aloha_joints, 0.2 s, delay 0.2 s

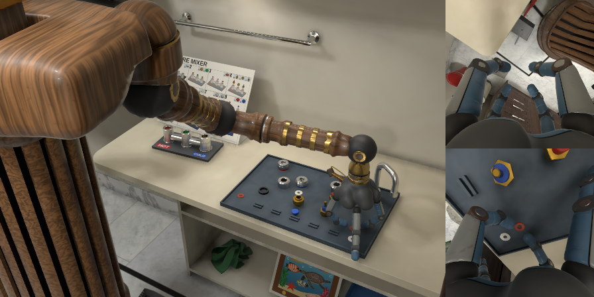R joints -10 54 98 94 -53 -86 -11, 492 -625 18, 0 0 -100, 22 -98 0, 33, tips 0 -26 163, 143 0 160, 0 26 163, -146 0 157. L joints 77 77 -96 142 77 -97 140, 436 299 276, 0 0 -100, -26 -96 0, 60, tips 0 40 179, 39 0 179, 0 -40 179, -40 0 179. Torso joints 409. Base. Camera -692 -786 1067, 75 37 -54, 40 -91 -6
[1.335, 1.340, -1.674, 2.474, 1.340, -1.688, 2.440, 0.31, 0.000, 0.040, 0.179, 0.039, 0.000, 0.179, 0.000, -0.040, 0.179, -0.040, 0.000, 0.179, -0.179, 0.940, 1.716, 1.639, -0.925, -1.495, -0.184, 0.17, 0.000, -0.026, 0.163, 0.143, 0.000, 0.160, 0.000, 0.026, 0.163, -0.146, 0.000, 0.157, 0.409, 0.000, 0.000, 0.000]

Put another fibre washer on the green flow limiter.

[1.335, 1.340, -1.674, 2.474, 1.340, -1.688, 2.440, 0.31, 0.000, 0.040, 0.179, 0.040, 0.000, 0.179, 0.000, -0.040, 0.179, -0.040, 0.000, 0.179, -0.177, 0.929, 1.721, 1.623, -0.914, -1.481, -0.178, 0.17, 0.000, -0.026, 0.163, 0.147, 0.000, 0.156, 0.000, 0.026, 0.163, -0.146, 0.000, 0.157, 0.409, 0.000, 0.000, 0.000]
